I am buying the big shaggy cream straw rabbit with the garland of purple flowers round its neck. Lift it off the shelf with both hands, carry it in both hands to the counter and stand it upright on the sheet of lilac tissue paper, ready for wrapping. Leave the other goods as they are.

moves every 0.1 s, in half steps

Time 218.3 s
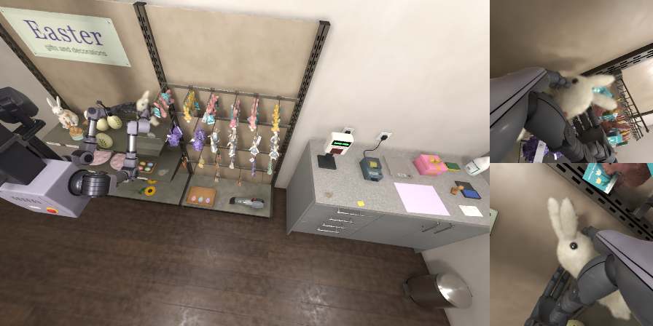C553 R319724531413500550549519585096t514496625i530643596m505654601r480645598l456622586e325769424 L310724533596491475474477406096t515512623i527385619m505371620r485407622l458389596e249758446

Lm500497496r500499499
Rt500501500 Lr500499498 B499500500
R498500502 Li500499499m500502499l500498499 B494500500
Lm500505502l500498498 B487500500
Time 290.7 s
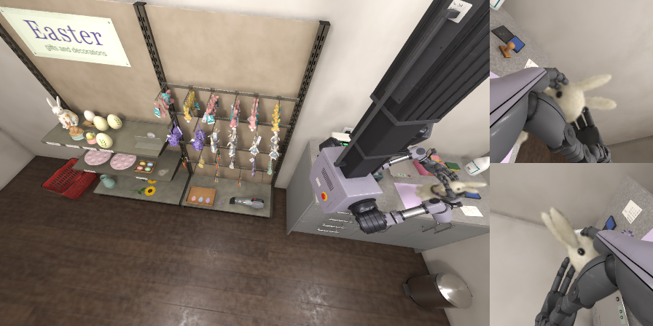C553 R814726390517471594596527491096t514496625i530643597m505655600r480647595l456622585e708771347 L814726398503508400403476495096t515512623i528380614m505372621r485410622l458386594e712751432

R516520520520498502500 L517518506516504502500r499492496
R514522518518496502500 L515520506516502502500r499488496
R510526515516496500500t500499500 L512522503514502502500r499488499
R509528511514498500500 L508526499512504501500r499494501
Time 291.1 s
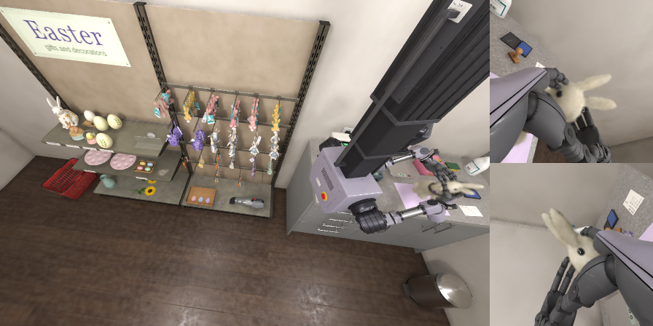C553 R817732392517461590596529495096t514497625i530643597m505655600r480647595l456622586e707772347 L817730400503520402403476492096t515512623i528380614m505372620r485404619l458386594e715746433

R507528511514498502500t500499500 L506528497510504501500r500502503
R505526509512496501500t500501500r500497503 L506526497508502501500r501507504
R503524508510496499500r500497503 L505526494506502503500r501508504
R503522506510498499500 L503526494506502503500r501507504
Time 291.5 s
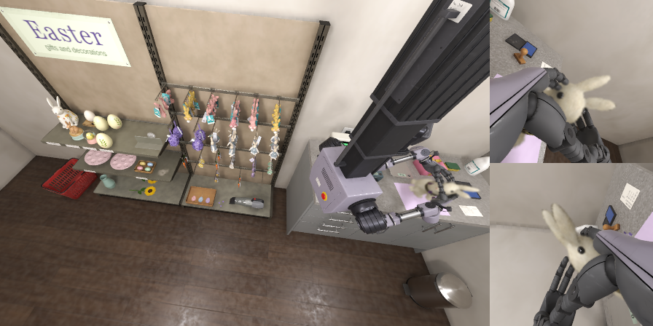C553 R818738393517455588595530497096t514497625i530643597m505655601r480646596l456622586e706773346 L818736400503526404403476490096t515512623i528380614m505374621r486413623l458386594e715745433

R501518506510498499500t500499500 L503526492r500500502
R501512506m501498502 L501520494502504502500r499492499
Rt500499500r500499501 L499512494502504502500r499490497
R499494508t500501500 Lr499492496
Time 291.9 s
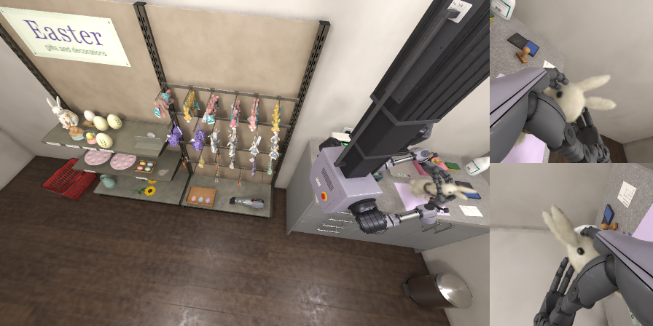C553 R819741393517453586595530497096t514496625i530643597m505654601r480646596l456622586e706773345 L819738400503529404403476490096t515512623i528380614m505372621r485411623l458386594e715745432

L501504494r499492496
Lr499491496
Rt500500499 Lr499488497
Rt500499500 Lr499488499
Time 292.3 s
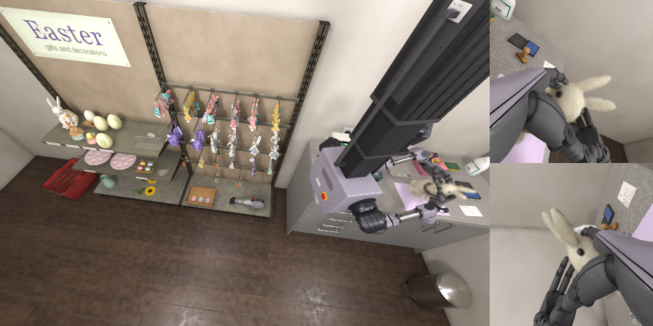C553 R819741393518453586595530497096t514497624i530643597m505654601r480646596l456622586e706773345 L819738400503529404403476490096t515512623i528380614m505372621r485405619l458386594e716745432

Rt500498500 Lr500495501
R499496506t500497500 L499504494r500501503
Rt500499500 L499506494r501506504
R497498506t500502500m500499501 L499508494r501508504
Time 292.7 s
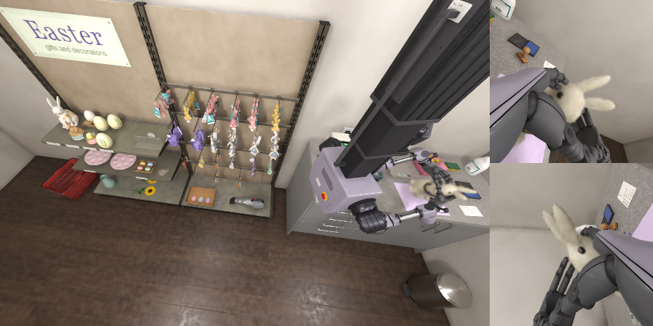C553 R819741393517453586595530497096t514495625i530643597m505654601r480646596l456622586e706773345 L819739400503529404403476490096t515512623i528380614m505373621r485409622l458386594e715745432

R497498506t500503500r501498502e502504500 L499508494r501505503e500506500
R499500506t500502500r501499501e504506500 L499510494r500500501e502508500
R499500506t500499500r501499501e504506500 L499510494r499492499e502506500
R499500506t500497500m500499502r501499501e502504500 L499510494r499490497e500506500
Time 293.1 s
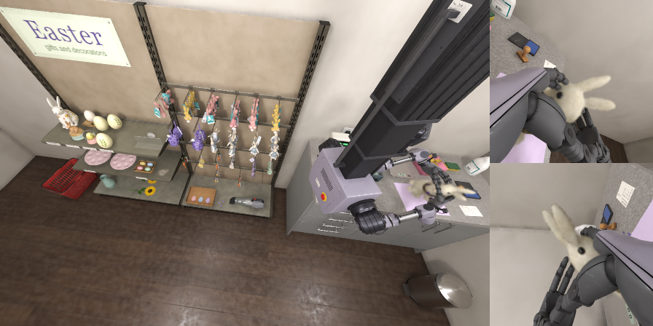C553 R819743393518453586595530497096t514497625i530643597m505654601r480646596l456622586e706775345 L819740400503529404403476490096t515512623i528380614m505373621r486412624l458386594e715747432

R497502506r501499501e502506500 L499510494r499492496e500506500
R497502506t500501500r501499501e502506500 L499512494r499493496e500508500
R499502506t500503500r501499501e504506500 L501512494r499490496e500508500
R499504506r501499500e504508500 L501512494r499489498e500508500
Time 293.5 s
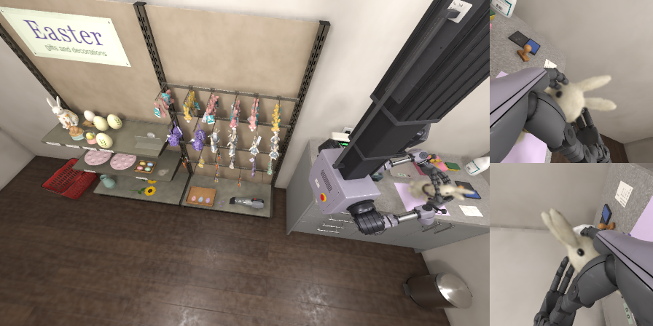C553 R819745393517453586595530497096t514497625i530643597m505654601r480646596l456622586e706777345 L819742400503529404403476490096t515512623i528380614m505372621r485406619l458386594e715749432

R499504506t500499500r501499500e502508500 L499512494r499490500e500508500
R497504506t500497499r501499501e502506500 L499512494r500498502e500508500
R497504506r501499501e502506500 L499514494r500504504e500508500
R499504506t500499500r502499501e502508500 L499514494r501507504e500508500
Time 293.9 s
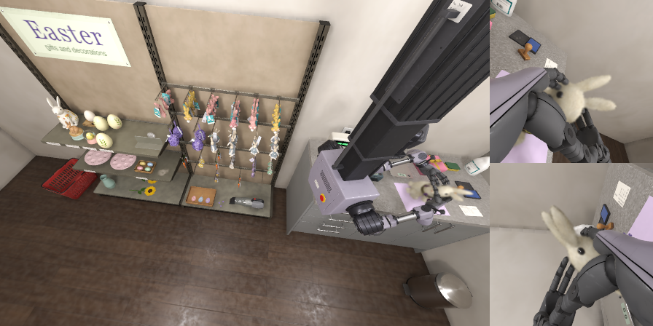C553 R819747393518453586595530497096t514495624i530643597m505654601r480646596l456622586e705779345 L819744400503529404403476490096t515512623i528380614m505373621r485407621l458386594e715751432

R499502506t500499500r502499501e504506500 L499512494r501506504e500508500
R499500506r502499501e504506500 L499512494r500502502e500506500
R499500506t500501500r502500500e504504500 L501510494r500496499e500506500
R499500508t500501500r502500500e502504500 L499510494r499491496
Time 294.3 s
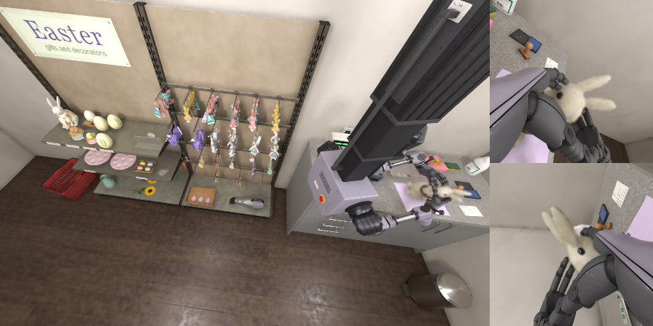C553 R819749393518453586595530497096t514495624i530643597m505654601r480646596l456622586e706781345 L819746400503529404403476490096t515512623i528380614m505373621r486412624l458386594e715753432

R497500508r502500500e502504500 L499508494r499492496
R497498506r502500500 L499506494r499493496
Rt500499500r502499500 L499506494r499490496
R499496506r502499500 Lr499489498
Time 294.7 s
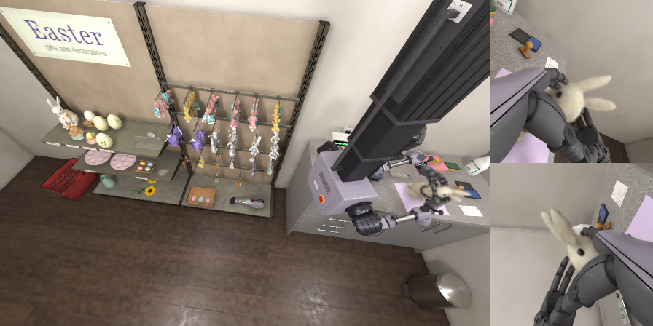C553 R819749393517453586595530497096t514495624i530643597m505654601r480646596l456622586e706781345 L819747400503529404403476490096t515513623i528380614m505372621r485405618l458386594e715753432

Rr502499500 Lr499492501
Rt500501500r502499500 Lr500501503
Rr502499500 Lr501506504
Rr502499500 Lr501508504
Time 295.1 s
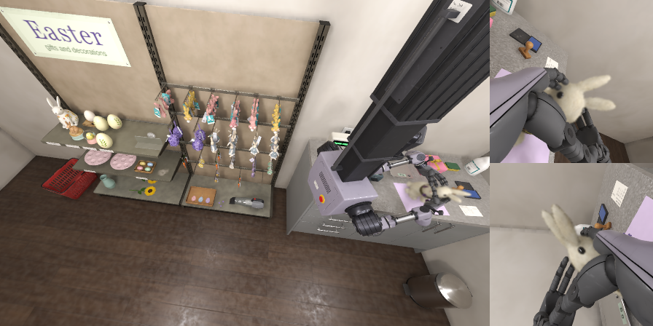C553 R819750393517453586595530497096t514496624i530643597m505654601r480646596l456622586e706781345 L819747400503529404403476490096t515512623i528380614m505373621r485408622l458386594e715753432

Rt499500500r502499500 Lr501507504
Rt500499500r503500500 Lr500501502
R500494504t500499500r503500500 Lr499494499
R500488500500496498500r503500500 L501500488496502502500r499492496
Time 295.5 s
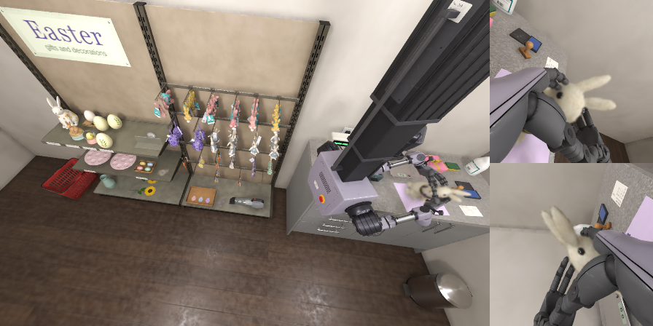C553 R819749393517453586595530497096t514495624i530643597m505654601r480646596l456622586e706781345 L819747400503529404403476490096t515512623i528380614m505373621r486412624l458386594e715753432

R503484494498498498500t500501500r503500500 L504496482494502499500
R505486490498498498500r503500500 L504496478492502499500r499493496
R505490489498496498500r503500500 L504502478r499490496
R503496488498496498500t500499500r503500500 L504506478494504501500r499488497
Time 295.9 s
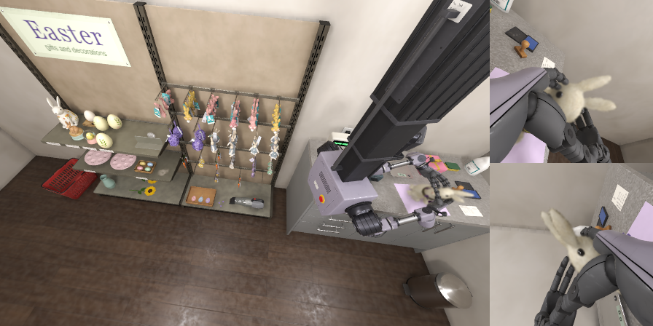C553 R820748390517455588595530497096t514496624i530643597m505654601r480646596l456622586e707781342 L820746397503525403403477491096t515513623i528380614m505372621r485406619l458386594e716753431

R503498492498498498500r503500500 L502508480r499489500
Rr503499500 L500506486r500498502
R500496504t500501500m500498502r503500500 Lr500504504
Rr503499501 Lr501507504
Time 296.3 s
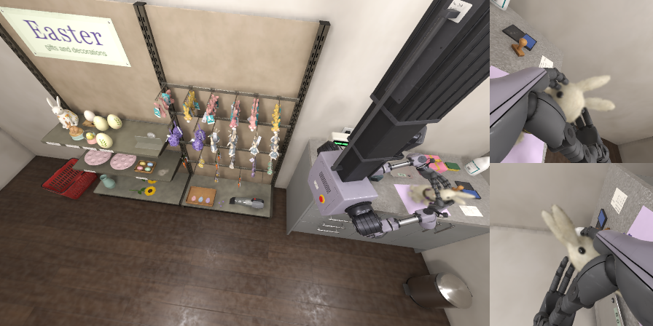C553 R820749388517457588595529496096t514495624i530643597m505654601r480646596l456622586e707781341 L820746395503524403403477491096t515513623i528380614m505373621r485406621l458386594e716753430

Rt500501500r503499501 Lr501508504
Rm500499501r503499501 Lr500504502
Rt500499500r503500500 Lr500498500
Rr503500500 L499504494498502502500r499491497
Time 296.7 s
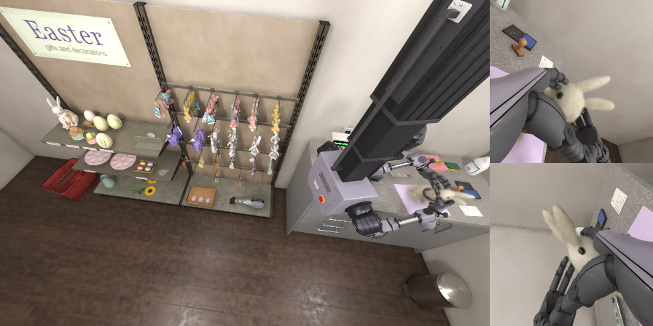C553 R820749388517457588595530496096t514496624i530643597m505654601r480646596l456622586e707781341 L820746395503524403403477491096t515512623i528380614m505373621r486413624l458386594e716753430

Rr503500500 L499506494r499492496
R499498506r504500500e504504500 L499508494r499492496e502504500
R499500506t500501500r504500500e504508500 L501510494r499491496e502506500
R497502506r504500500e502506500 L499510494r499489497
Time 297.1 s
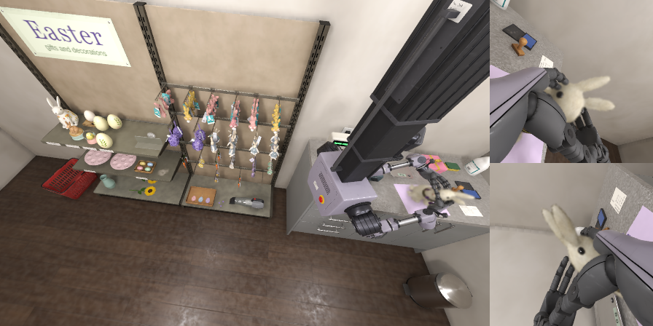C553 R820749388517456588595529496096t514495624i530643597m505654601r480646596l456622586e708782341 L820747395503524403403477491096t515513623i528380614m505373621r485406619l458386594e716754430

R497502506r504500500e502504500 L498512496r499489500
R500500500500500500500t500499500r504500500 L500500500500500500500r500497502
Rr504500500 Lr500503504
Rm500499501r500499501 Lr501508504
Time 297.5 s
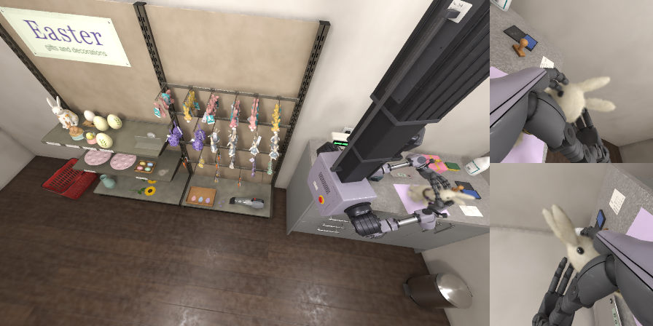C553 R820750388518457589595530495096t514495624i530643597m505654601r480645597l456622586e707783341 L820747395504524403403477490096t515512623i528380614m505375622r485405622l458386594e716754430

Rt500501500 Lr501508504
Lr501507502
Rt500501500 Lr500502500
Rt500499500 Lr500496497
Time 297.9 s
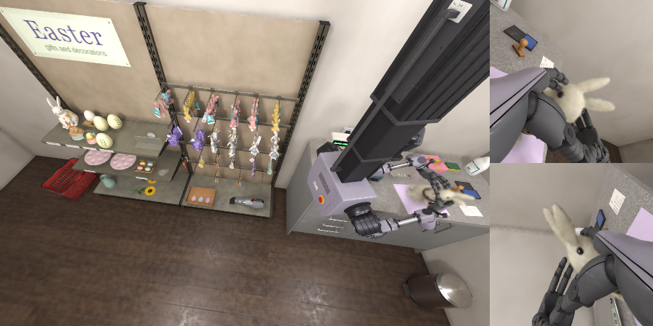C553 R820750388518457589595530495096t514496624i530643597m505654601r480645598l456622586e707783341 L820747395504524403403477490096t515512623i528380614m505375622r486413624l458386594e716754430

Lr499493497
Lr499492496
Rt500501500 Lr499490496
Lr499488497
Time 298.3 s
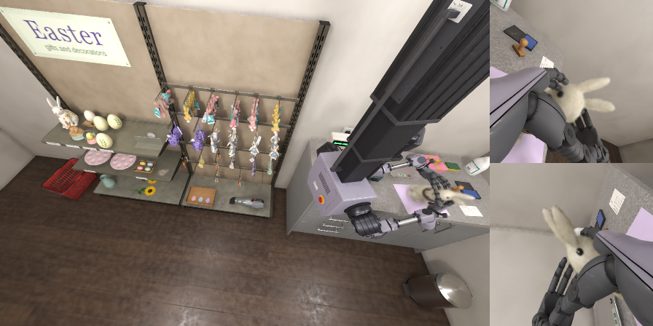C553 R820750388518457589595530495096t514495624i530643597m505654601r480645598l456622586e707783341 L820747395504524403403477490096t515512623i528380614m505375622r485404619l458386594e716754430

Lr499490499
R500500504t500499500 L500504498r500498502
R500500500500500500500 L500500500500500500500r501505504
R500498502 L500500498r501508504
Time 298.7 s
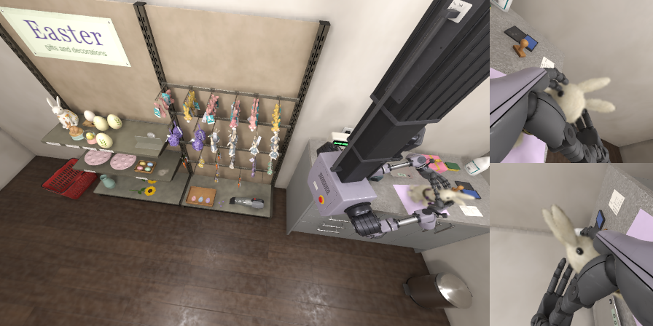C553 R820750388518458589595530494096t514495624i530643597m505654601r480644598l456622586e707783341 L820747396504525403403477490096t515512623i528380614m505375622r485405622l458386594e716755430

Rt500501500 Lr501509504
Lr501508502
R500498502502498498500 Lr500504500
Rt500499500 Lr500497497
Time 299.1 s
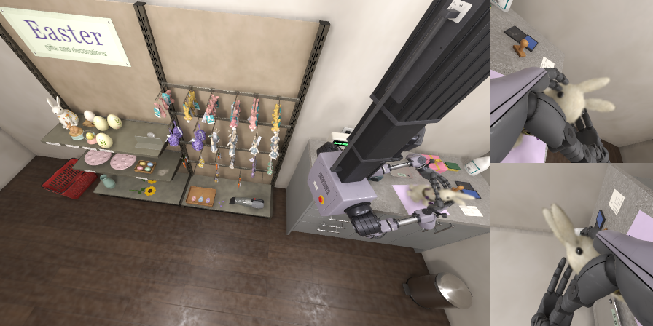C553 R820750388518457589595530495096t514496624i530643597m505654601r480644598l456622586e707783341 L820747395504525403403477490096t515512623i528380614m505375622r486414624l458386594e716754430

Lr499494497
Lr499494498
R500500502t500501500 L498502498r499493499
R500506502 L498506500498502500500r499491499
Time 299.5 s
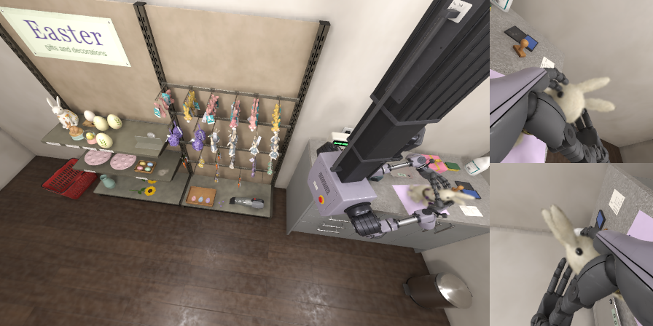C553 R820751388518457588595530495096t514495624i530643597m505654601r480644598l456622586e707783341 L820747395504524403403477490096t515512623i528380614m505375622r485407621l458386594e716755430

R498508498 L499506506r499490499
R498508496t499500500 L498504514500502502500r499491500
R497508492t500499500 L496498520r500495500
R495506489t500499500 L493490523r500504501
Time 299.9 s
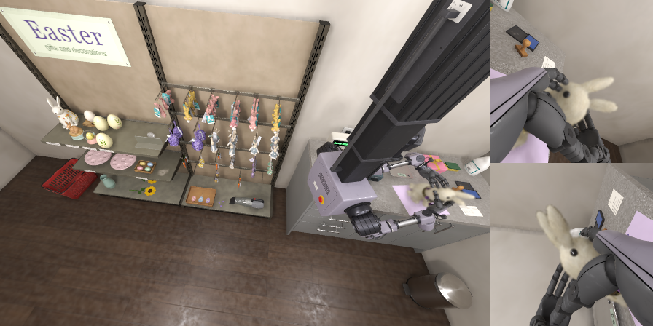C553 R820752387518457588595529495096t514495624i530643597m505653601r480642601l456622586e707783340 L820747399503524403403477491096t515512623i528380614m505377623r484398621l458386594e716755432

R488502483 L481486522r501507501
R474498477t500501500 L466486518r501507500
R457498473 L450486515
R441496471 L436486513
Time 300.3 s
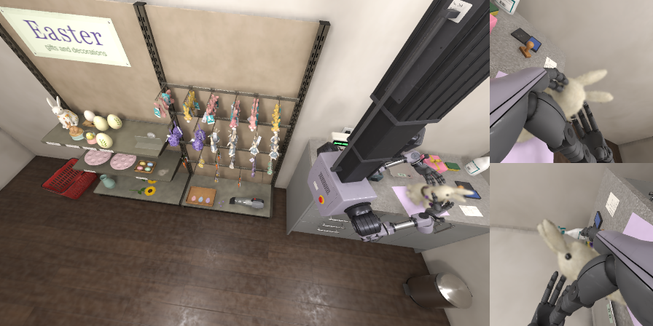C553 R813752382518457588595530495096t514496624i530643597m505653601r480642601l456622586e702787337 L811744403504524403403477490096t515512623i528380614m505377623r485407621l458386594e712761433

R429496468500498500500t500499500 L424484512498502500500
R425496466496498500500 L420484509494502499500
R429496466492500497500t500499500 L423484506490502499500
R433496466488500497500t500501500 L425486502488502497500
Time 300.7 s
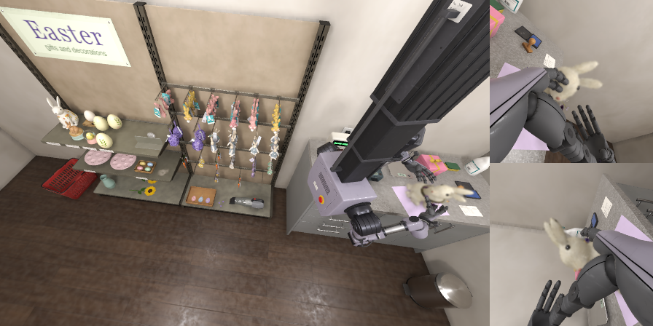C553 R797751375518461590596529494096t514495624i530643597m505653601r480642601l456622586e690795333 L795740405504520402403477491096t515512623i528380614m505377623r485407621l458386594e704772432

R437496471486498496500 L432490499486502496500
R443496474486498496500 L440492497484502498500
R462496482490500497500t500499500 L458494497486502498500
R485498494 L484496498
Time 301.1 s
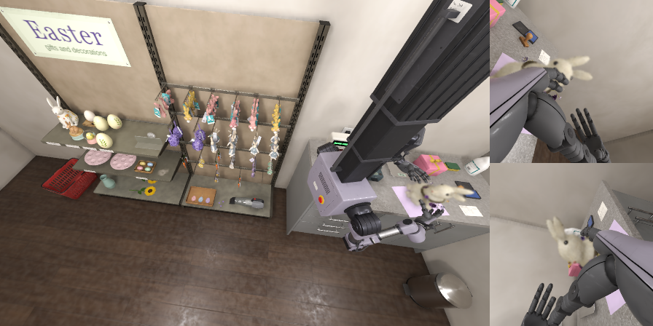C553 R787751370517468593596527492096t514496624i530643597m505653601r480642601l456622586e681798327 L784739404504511401403478493096t515512623i528380614m505377623r485407621l458386594e696781432

Rt500499500
R504500500500498500500t500501500
L500500500
hold
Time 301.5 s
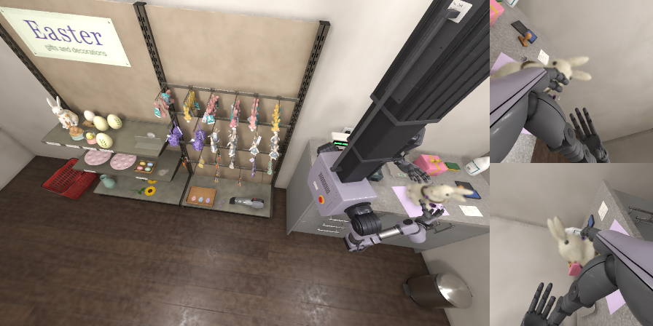C553 R787751370516469594596527492096t514496624i530643597m505653601r480642601l456622586e682798326 L784738404504510401403478494096t515512623i528380614m505377623r485407621l458386594e696781432

Rt500499500
hold
Rt500499500
Rt500501500
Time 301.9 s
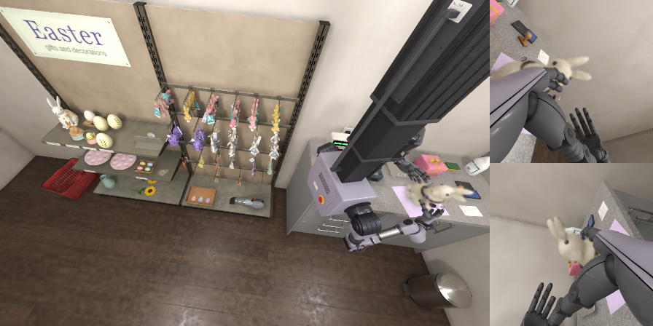C553 R787751370516468594596527492096t514495624i530643597m505653601r480643601l456622586e682798326 L784738404504510401403478494096t515512623i528380614m505377623r485407621l458386594e696781432

hold
hold
Rt500499500
Rt500499500
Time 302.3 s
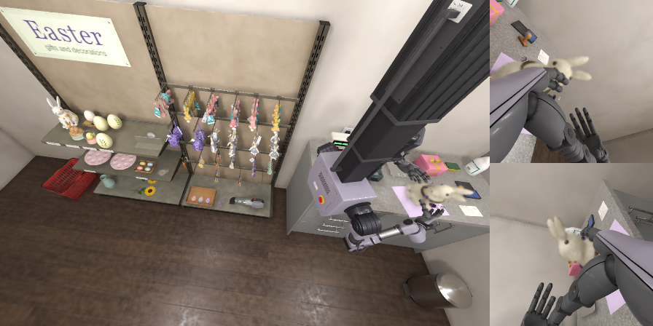C553 R787751370516468594596527492096t514496624i530643597m505653601r480643600l456622586e682798326 L784738404504510401403478494096t515512623i528380614m505377623r485407621l458386594e696781432

hold
Rt500501500r500502497
hold
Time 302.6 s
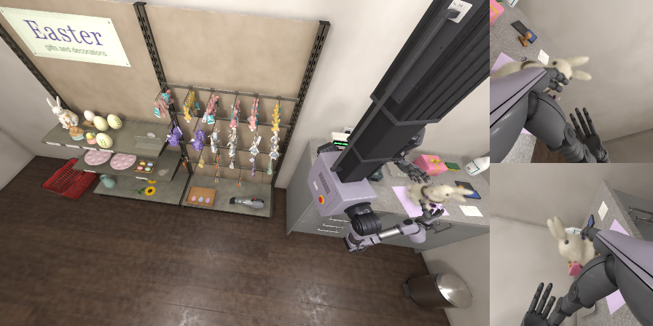C553 R787751370516468594596527492096t514495624i530643597m505653601r480643601l456622586e682798326 L784738404504510401403478494096t515512623i528380614m505377623r485407621l458386594e696781432

hold
Rt500499500
hold
Rt500499500
Rt500501500
hold
hold
Rt500499500
hold
Rt500499500
Rt500501500
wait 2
Rt500499500
Rt500499500
hold
Rt500501500
done
